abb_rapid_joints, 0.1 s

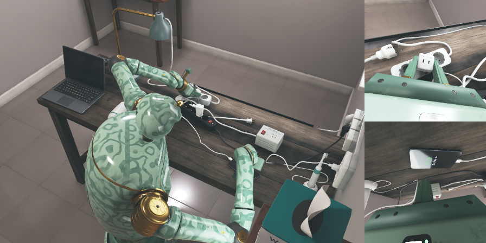R joints 74 11 -60 101 80 -100 52, 547 64 907, 36 45 -82, -78 62 -1, 0. L joints 75 117 -90 118 53 -30 -114, 391 617 878, 65 29 -70, 40 -92 0, 37. Torso joints 225. Base. Camera 147 -785 2029, 8 71 -70, 99 -13 -2
T_ROB_R: MoveAbsJ [74.0,11.5,-60.2,101.0,80.2,-100.4,52.2], vmax, fine, tool0;
T_ROB_R: g_MoveTo 0.0;
T_ROB_L: MoveAbsJ [75.1,117.2,-89.6,118.2,53.5,-30.1,-113.9], vmax, fine, tool0;
T_ROB_L: g_MoveTo 36.5;
Set_torso [225.0];
Set_base [0.0,0.0,0.0];

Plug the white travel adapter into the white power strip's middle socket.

T_ROB_L: MoveAbsJ [75.0,117.1,-89.6,118.0,53.6,-30.0,-114.0], vmax, fine, tool0;
T_ROB_L: g_MoveTo 0.0;
